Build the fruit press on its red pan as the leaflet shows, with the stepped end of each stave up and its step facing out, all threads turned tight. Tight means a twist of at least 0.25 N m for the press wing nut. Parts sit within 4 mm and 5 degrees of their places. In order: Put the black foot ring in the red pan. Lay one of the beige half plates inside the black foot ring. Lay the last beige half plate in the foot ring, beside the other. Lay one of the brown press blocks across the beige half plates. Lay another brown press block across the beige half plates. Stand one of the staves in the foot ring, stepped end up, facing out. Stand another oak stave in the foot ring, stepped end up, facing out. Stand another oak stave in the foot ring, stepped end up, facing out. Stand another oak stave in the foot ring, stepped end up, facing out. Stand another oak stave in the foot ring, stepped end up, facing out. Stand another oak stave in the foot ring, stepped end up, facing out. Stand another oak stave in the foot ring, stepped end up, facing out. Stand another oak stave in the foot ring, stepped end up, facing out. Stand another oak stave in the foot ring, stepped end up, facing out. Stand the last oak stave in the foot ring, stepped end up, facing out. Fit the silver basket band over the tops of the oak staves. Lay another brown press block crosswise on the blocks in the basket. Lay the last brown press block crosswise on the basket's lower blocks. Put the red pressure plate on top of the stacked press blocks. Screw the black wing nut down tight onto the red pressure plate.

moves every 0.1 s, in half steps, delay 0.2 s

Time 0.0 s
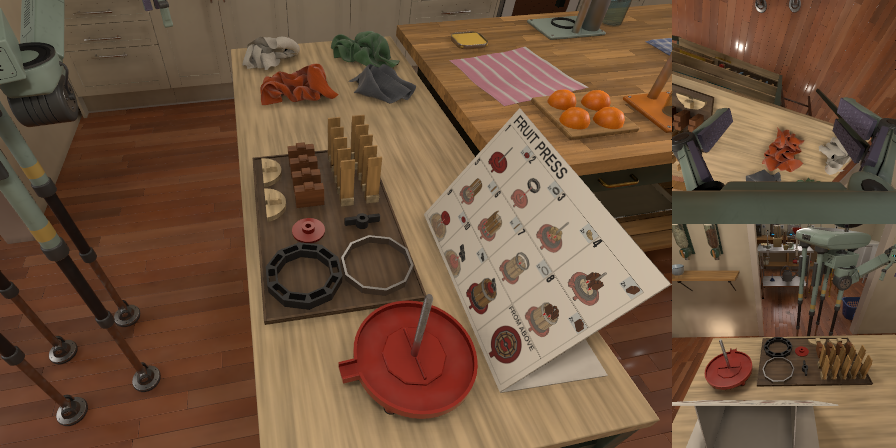C546 R394602527500600500448500586120e319584553

hold
B500499500
B501496499
B503491499
B505487498
B506482497
B507478497
B508475496
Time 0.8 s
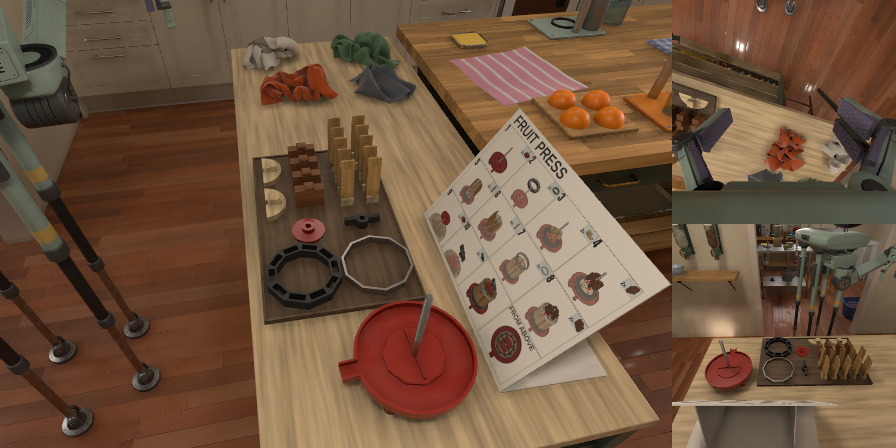C546 R398602523500600500449501586120e324584549

B509471496
B511467495
B512465495
B512462494
B513460494
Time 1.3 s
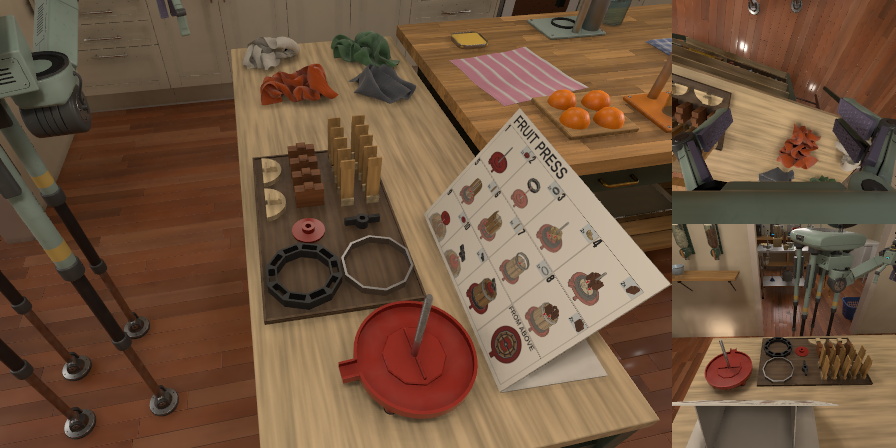C546 R412602510500600500450500587120e338584538

B513457493
B514456493
B515454493
B515454493
B515454493
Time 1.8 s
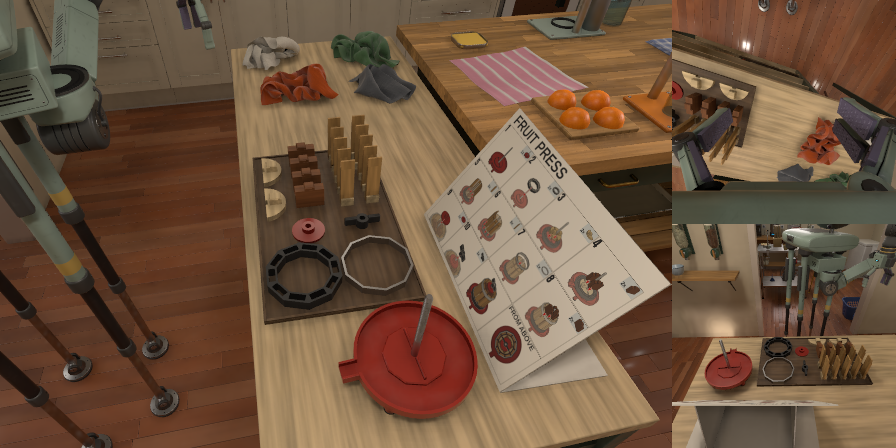C546 R431602491500600500452500588120e357584521

B514454493
B514455494
B514457494
B514458494
B513460494
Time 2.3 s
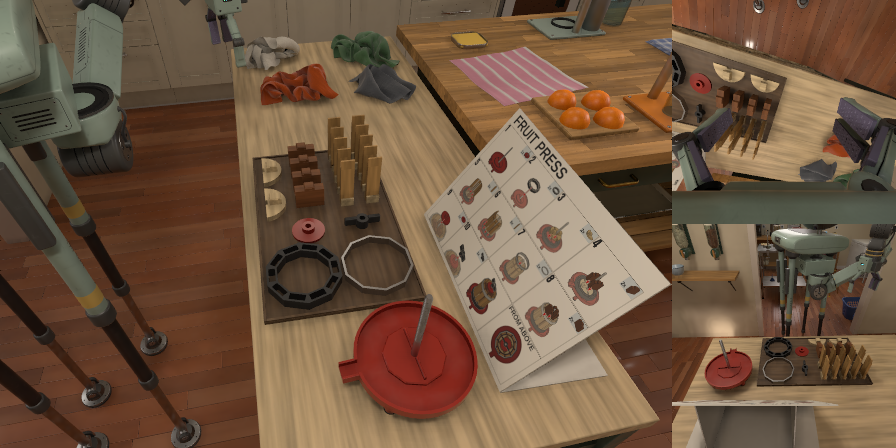C546 R451602471500600500454500589120e378584502

B512461494
B511465494
B511468495
B510472496
B508475496
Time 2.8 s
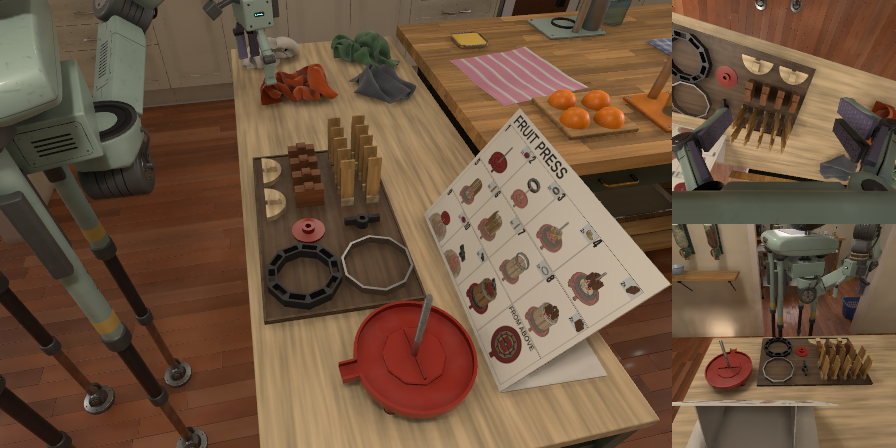C546 R466602455500600500456500590120e394584487

B506479497
B505482497
B505486498
B503491498
hold
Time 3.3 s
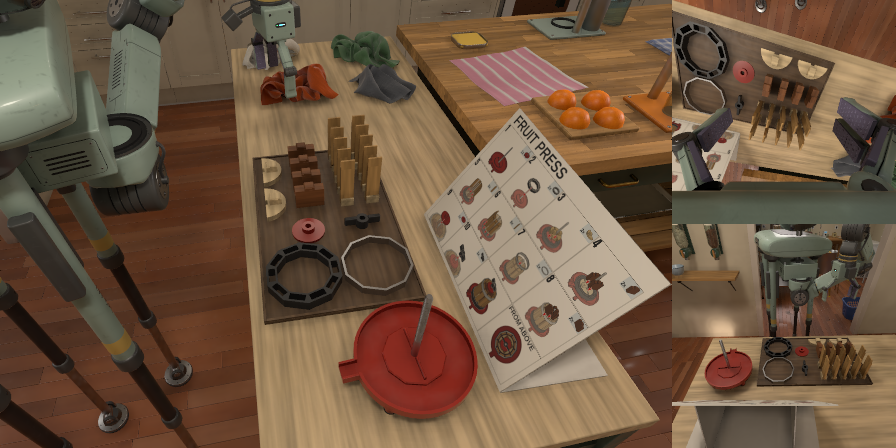C546 R476602444500600500457500590120e403584478

hold
hold
hold
hold
hold
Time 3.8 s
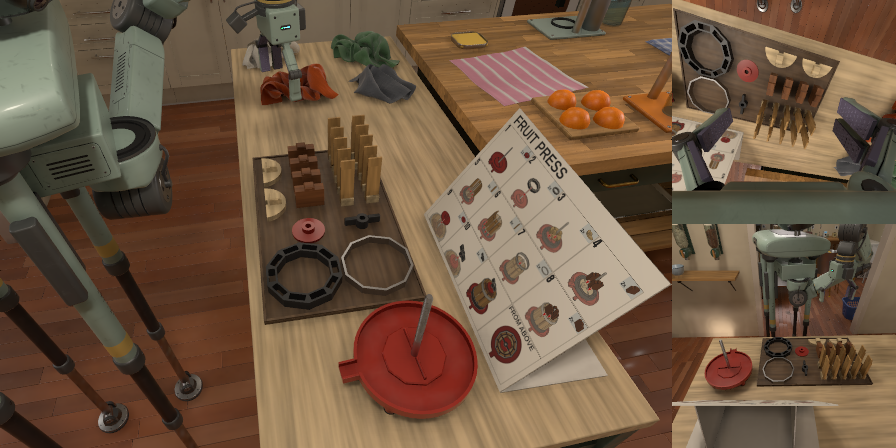C546 R476602444500600500457500590120e404584478

R501520484
R503540466500498500492
R504556453
R503560450500498500477e505504503
R503564447e508502503
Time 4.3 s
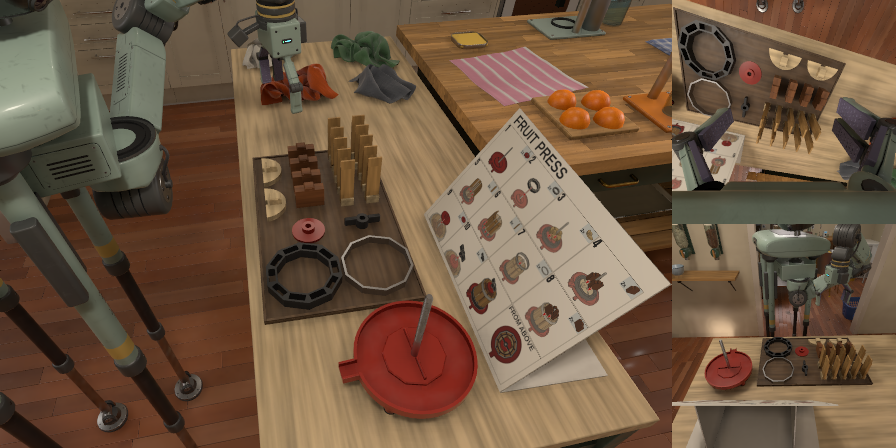C546 R477611436500600500457500590110e405585478

R503560450500498500475e511502502
R503560450e516502501
R504558453498500499478e529514507
R502558452498500499500e532516509
R502558452498498499474e541520510
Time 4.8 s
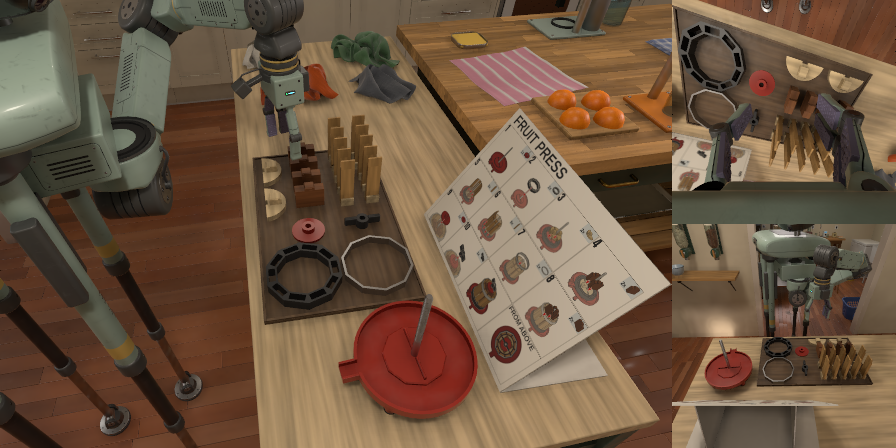C546 R478627423500600500456500590074e409586479

R502556452e548524510
R503558450500498500476e561534513
R503560450e560528507
R504562448e563530505
R502566444498498499500e571534500
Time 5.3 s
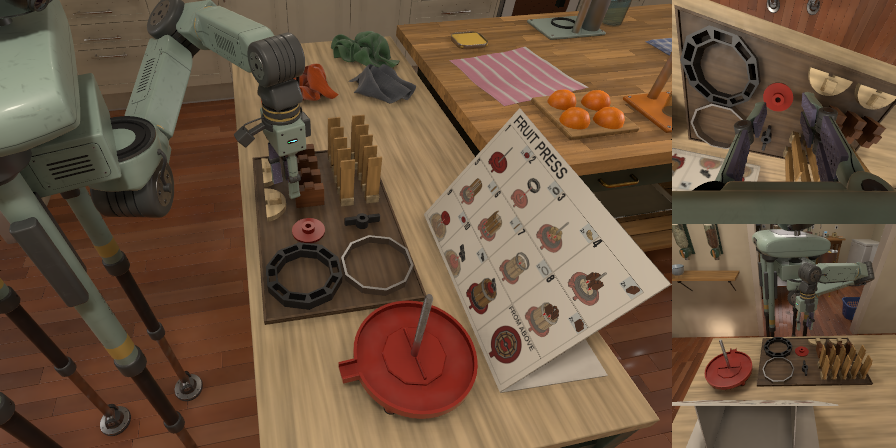C546 R478641411500600500454499589038e423592481

R502576437
R500566443
R500546460500498500500e550514489
R500524478e531518496
hold
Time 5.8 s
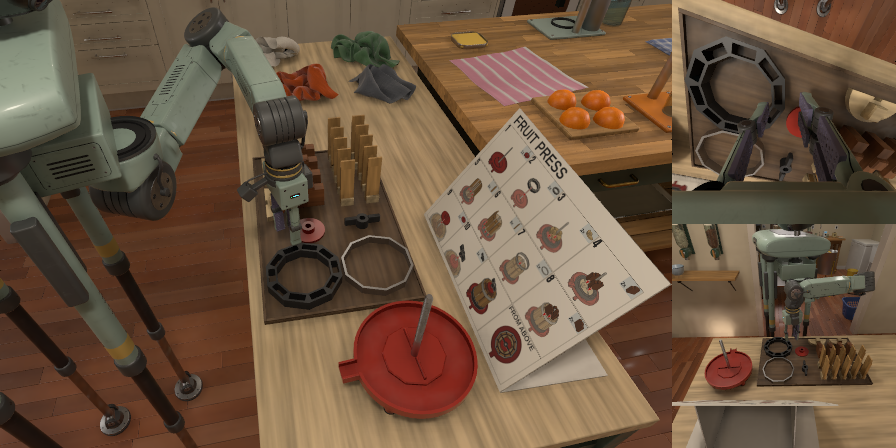C546 R479659397500600500453499588038e440597479

hold
hold
R499518502
R497536501
R497542501
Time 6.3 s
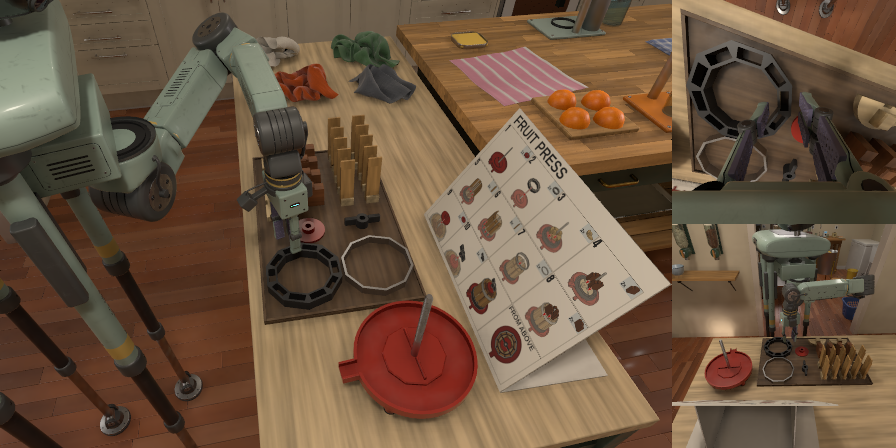C546 R479660397500600500453500588038e441599479

R500536500
R500520500
R500508500
hold
R500500500498500499462
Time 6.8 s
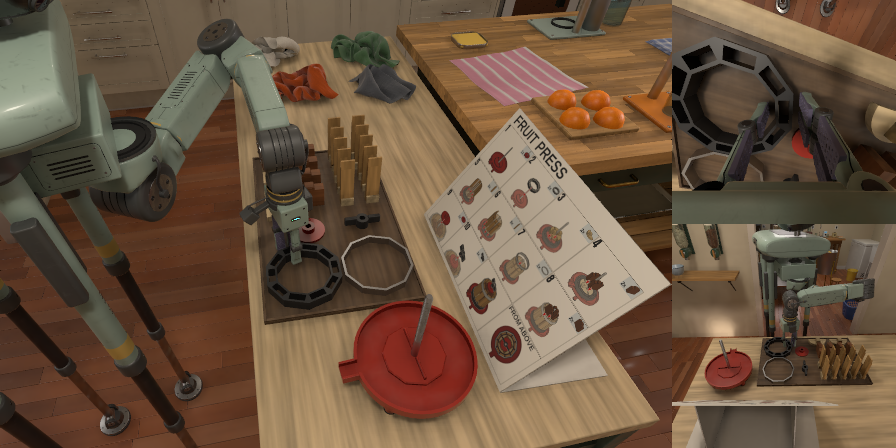C546 R478667397500600500453500588038e443601479

hold
hold
hold
hold
hold
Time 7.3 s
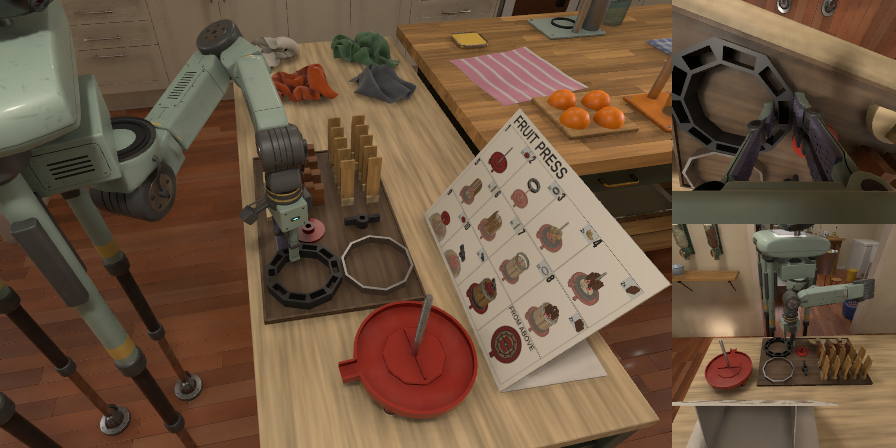C546 R478667397500600499453501588021e442602480

hold
hold
hold
hold
R502474497500498500500
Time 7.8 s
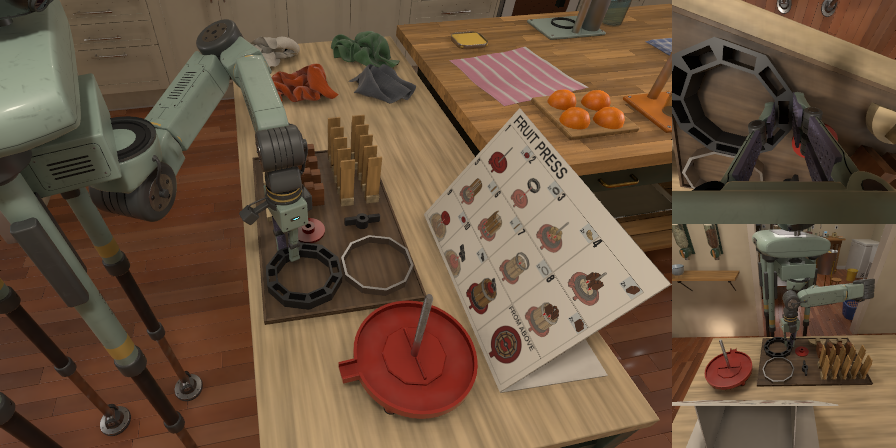C546 R478667397500600499453501588020e442602480

R506446490500494500500
R520420468500482500500e538476474
R533406448500468500500e565472458
R544402431500456500500e583470441
R552400419498448499500e588468428
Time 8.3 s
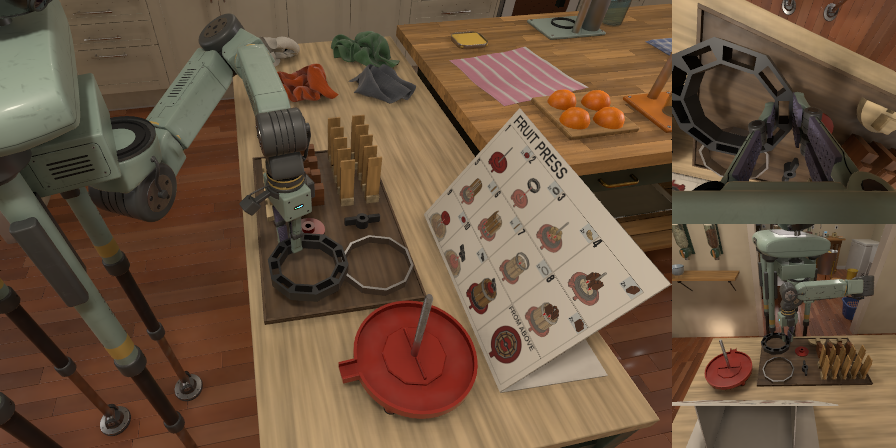C546 R482653391500600500442500581020e449596475

R553406417498448499500e578464422
R554408418498446499500e571466417
R555410417499446497500e566468411
R558410413499444497500e561468404
R559424407499446497500e560478398
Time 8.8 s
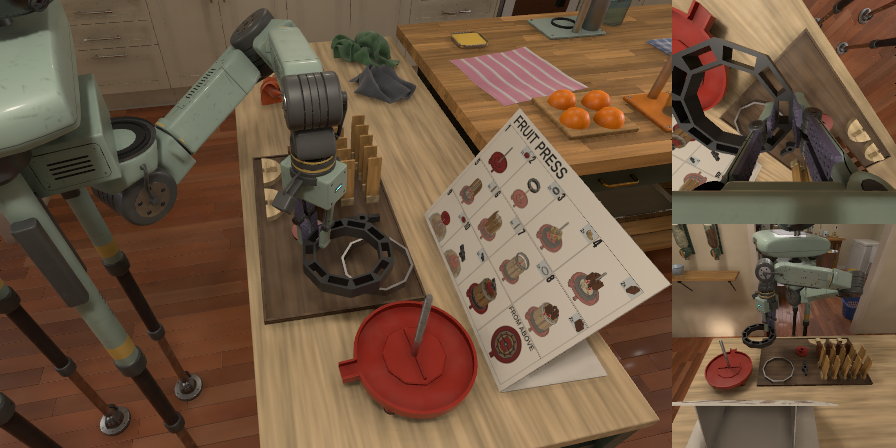C546 R498626367499600501408499540020e470587453

R561442404498448496500e552480396
R558472409499452497500e547494404
R554500416499452497500e542508415
R546538427498450496500e534516436
R542570434498442496500e528522452
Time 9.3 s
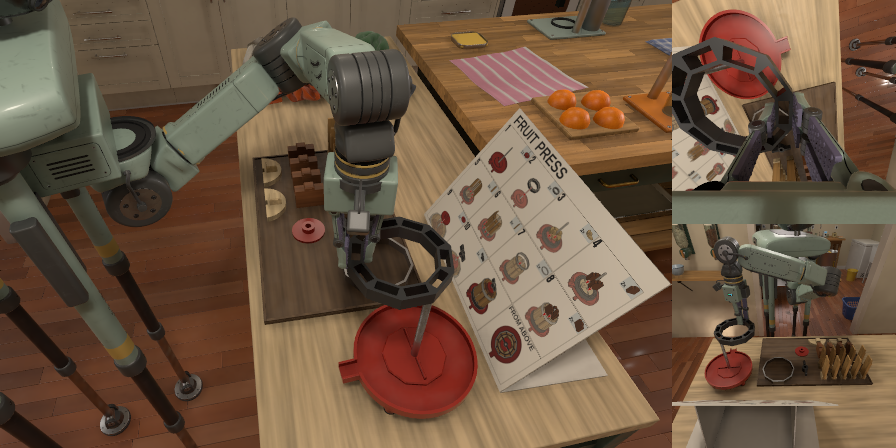C546 R512617344499600501400499494020e484584426

R536596443499436497500e535548463
R534614446499430497500e537556464
R532622449499428497500e529548469
R528610456499434497500e520536472
R521588466499448497500e515528476
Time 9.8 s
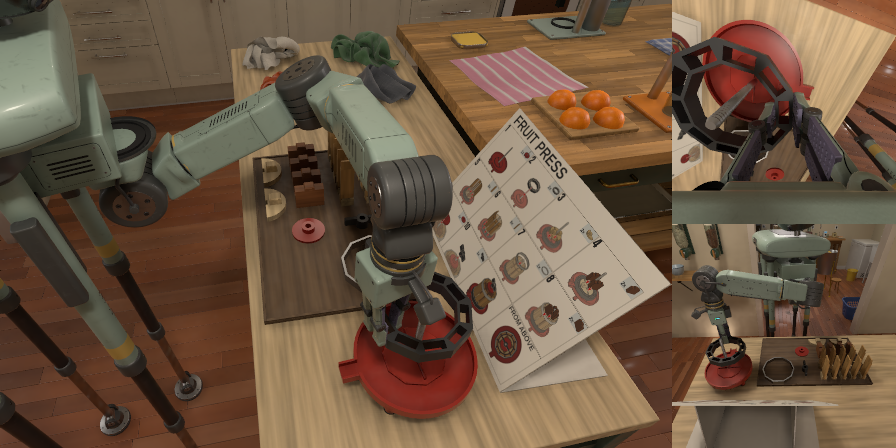C546 R521643329499600501421500439020e492594414

R517562477499464497500e510520485
R510530492499482497500e503508495
hold
hold
hold
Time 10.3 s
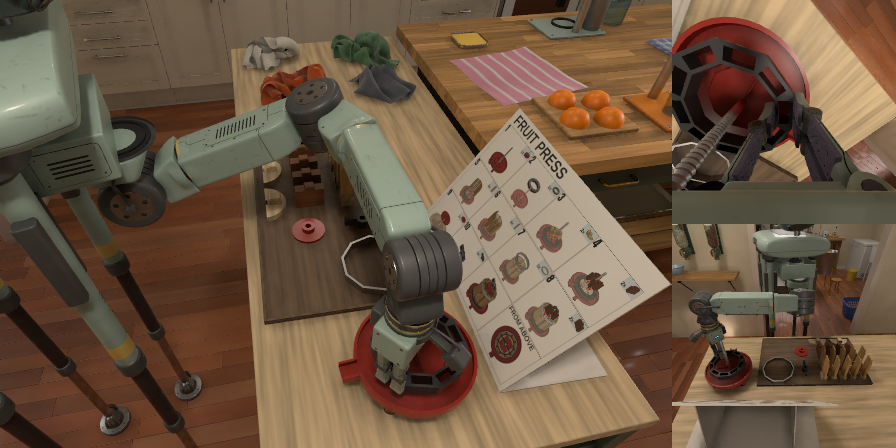C546 R524654325500600500437500422020e495598410

R497508501
R497516501501502498500
R497520501
R499518502
R499516502
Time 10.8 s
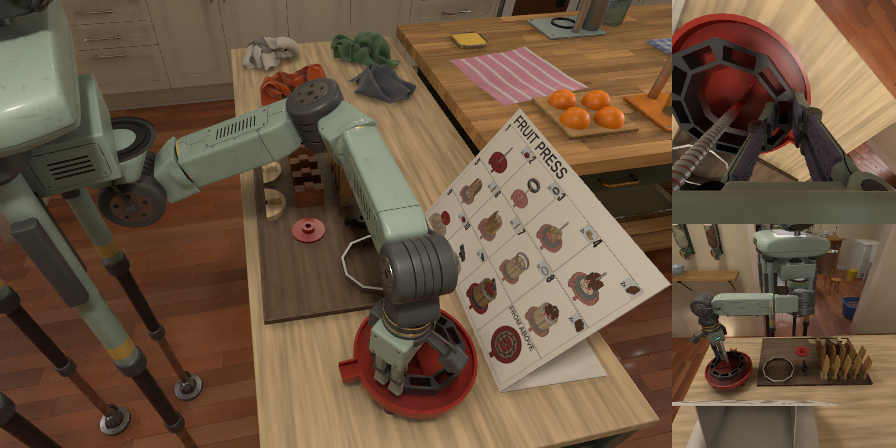C546 R524658325500600500436500423020e495600411

R499514502
R500508500
R500502500
hold
hold
R500502500500500500514
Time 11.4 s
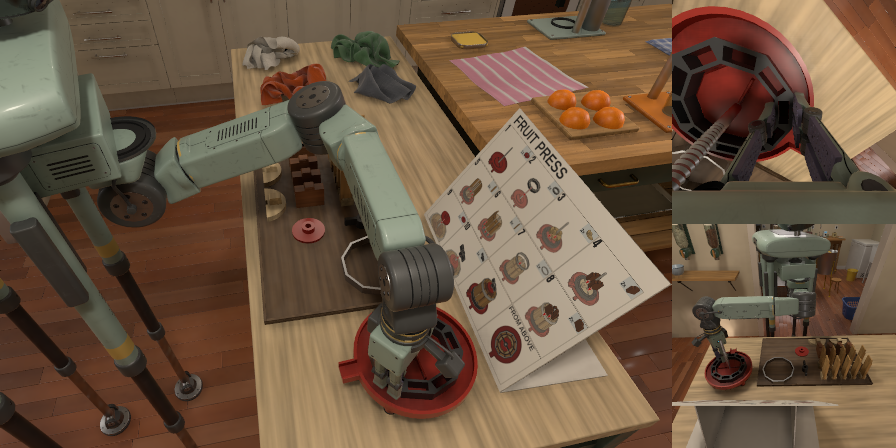C546 R524660325500600500436500423020e495601411

hold
R500502500
hold
hold
hold
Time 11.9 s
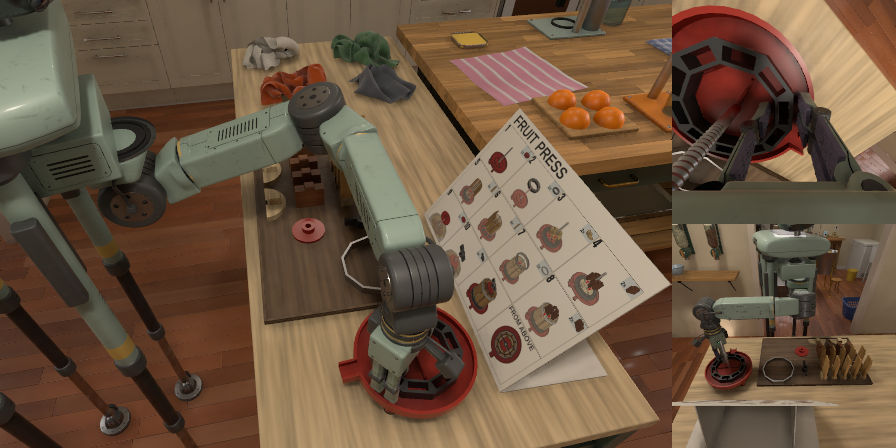C546 R524661325500600500436500423034e495601411

R500492500
R500476500
R492466505500498500500
R479468515
R460478536500494500500
R442486558502490501500e488504568
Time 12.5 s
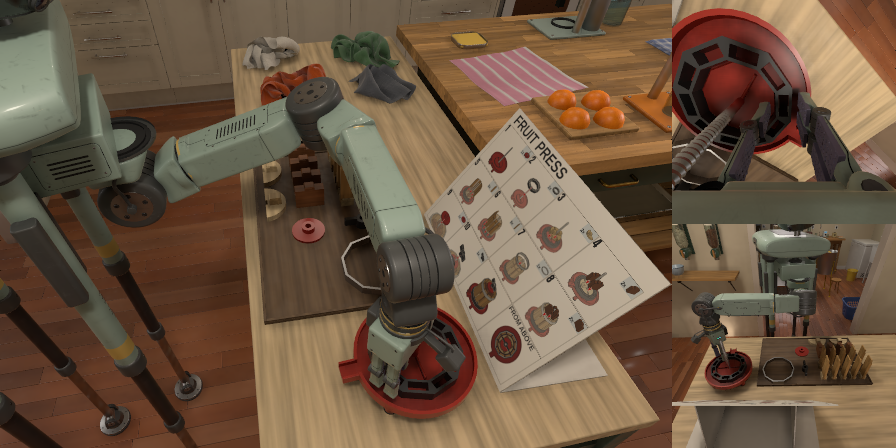C546 R522655327500600500437500423034e494598413

R434492581502484504500e484514585
R437498600504480505500e471506598
R445502609505476508500e459496602
R449504617505474510503e452498602
R451504618506474513500e445500598
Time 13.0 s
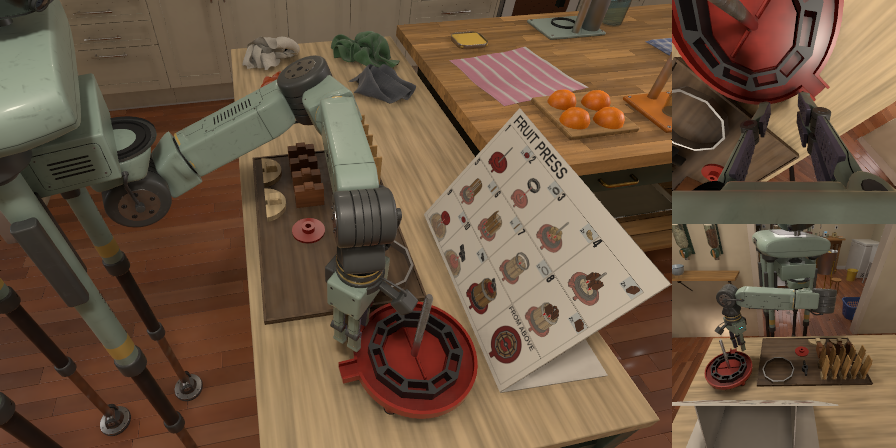C546 R506653348498600502449500414034e487598435

R452504616506474513500e437504595
R451504618506472513500e428506594
R450502615506472513500e422508593
R449502617506472513500
R452504616503474514500
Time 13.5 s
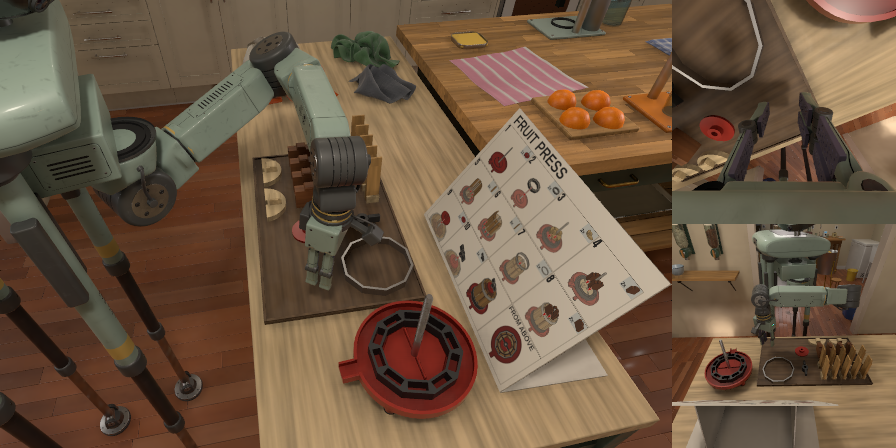C546 R492654382487599504474500404037e469599461

R453504619503472514503
R452504616502472511500
R449504617501472510500
R450504615502474508500e371512550
R454502610501474506500e366492531
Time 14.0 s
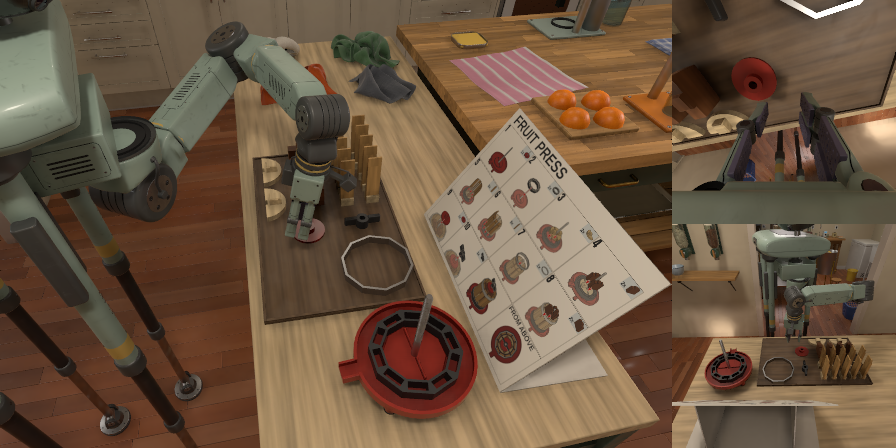C546 R480655409478598500496499400040e440603481

R454502606502476504500e368492521
R456502591501478503500
R468502565501484503500e421502504
R483500539502492501500e452488498
R492500516e479486496
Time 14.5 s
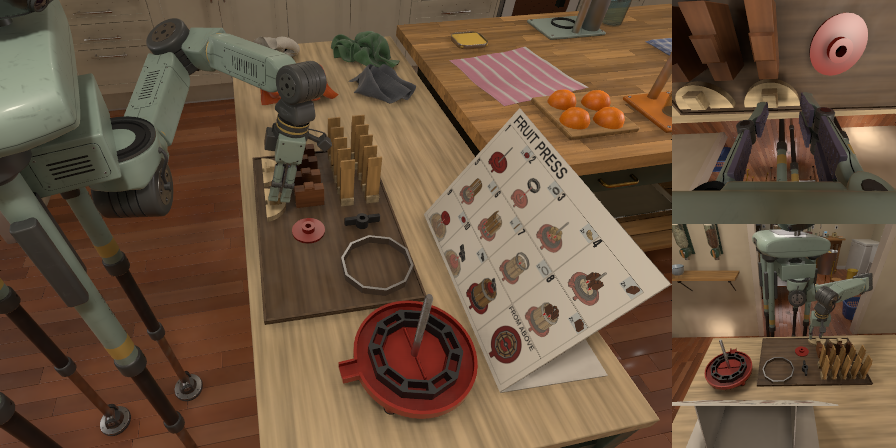C546 R469655434475597495517499401040e410604487

hold
hold
hold
R500518500
R499536502
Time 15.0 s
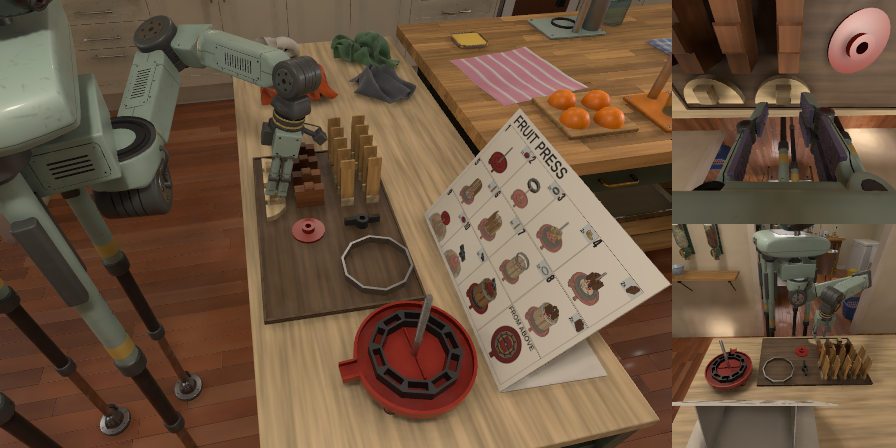C546 R468656435476597496517500401040e407602486

R499542502
R499536502
R500522500
hold
hold
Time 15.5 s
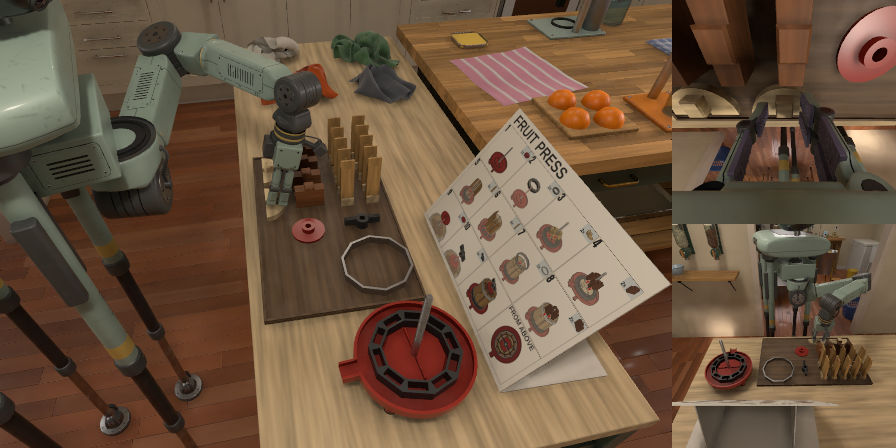C546 R468664436475597496517500401040e407606487

R500498500500498500460
R500500500
R500500500500500500500
hold
hold
hold
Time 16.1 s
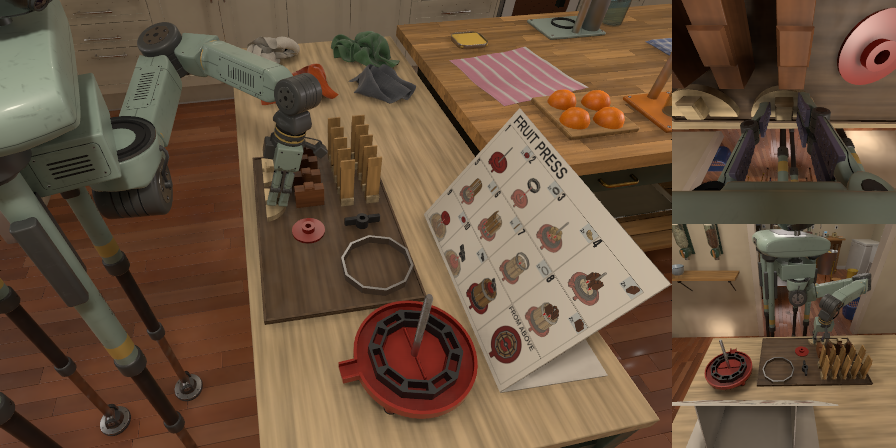C546 R468664436475597496518500402026e407606487

hold
hold
hold
hold
hold
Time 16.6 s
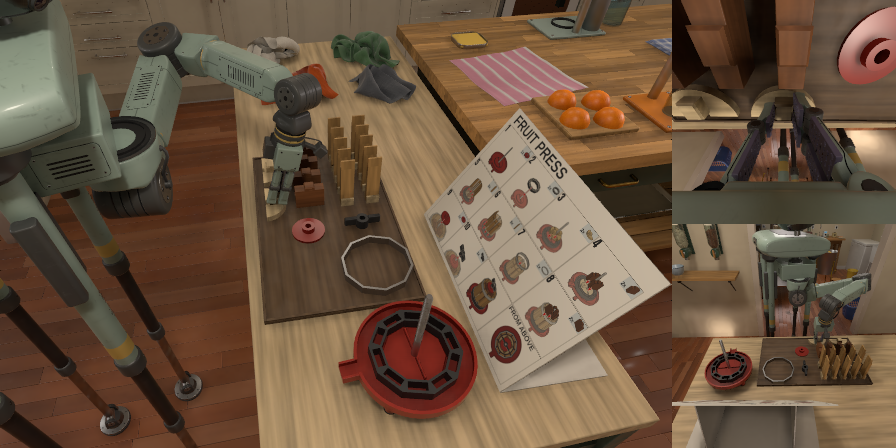C546 R468664436475597496517500402022e407606487

hold
R503488495
R508474484500498500500
R521468459500496500500
R540472433500494500500
R560474413500494500500
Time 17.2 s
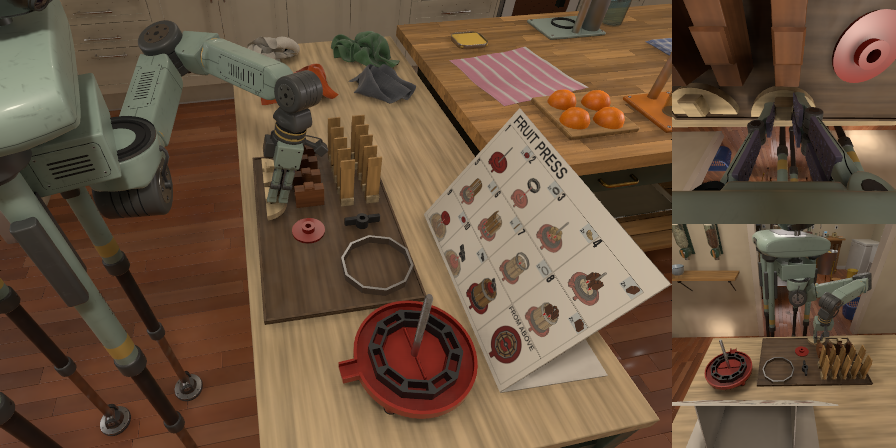C546 R469660433475597496518500402022e411603486

R576476404500492500500
R588478399
R592482404498494499500e632500453
R596484405497494498500e632522449
R595486406498494499500e622514438
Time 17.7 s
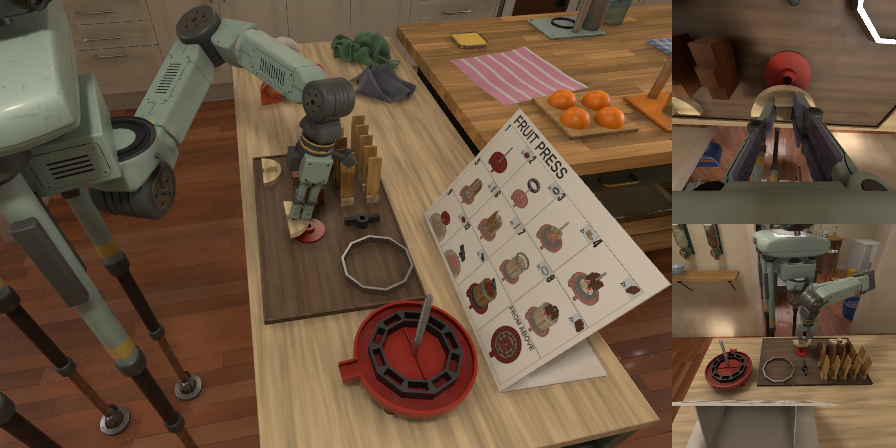C546 R488654410475597495523501403022e444595476

R593486405499494497500e610498423
R594486404
R595486406499496497500
R596486405499494497500
R593490405499494497500
